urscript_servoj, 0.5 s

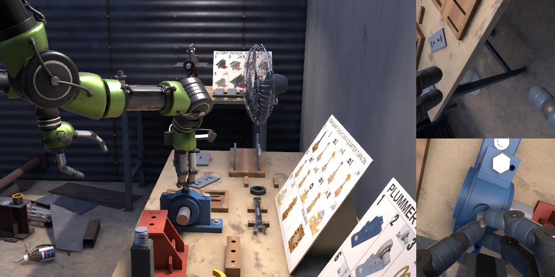R joints -24 16 67 39 -76 99, 506 38 932, -1 -2 -100, 14 -99 2, 0, tips 0 -10 145, 12 6 146, -12 2 145. L joints 3 -42 116 1 -68 10, 281 245 939, 70 14 -70, -68 -19 -71, 80, tips 0 50 145, 12 -48 146, -12 -48 146. Torso joints 839. Base. Camera 286 -1050 1350, 24 93 -27, 97 -25 0
servoj([-0.4147, 0.2871, 1.1705, 0.6763, -1.3187, 1.7261]) # right
rq_move(255) # right
set_thumb([0.000, -0.010, 0.145]) # right
set_index([0.012, 0.006, 0.146]) # right
set_middle([-0.012, 0.002, 0.145]) # right
servoj([0.0603, -0.7376, 2.0254, 0.0247, -1.1903, 0.1700]) # left
rq_move(93) # left
set_thumb([0.000, 0.050, 0.145]) # left
set_index([0.012, -0.048, 0.146]) # left
set_middle([-0.012, -0.048, 0.146]) # left
set_torso([0.839])
set_base([0.000, 0.000, 0.0000])

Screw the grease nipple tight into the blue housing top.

servoj([-0.5090, 0.1614, 1.3390, 0.2603, -0.8537, 2.7259]) # right
set_thumb([0.000, -0.004, 0.143]) # right
set_index([0.012, 0.005, 0.145]) # right
servoj([0.0550, -0.7368, 2.0256, 0.0233, -1.1914, 0.1759]) # left
set_thumb([0.000, 0.049, 0.145]) # left
set_base([0.000, 0.000, -0.0004])
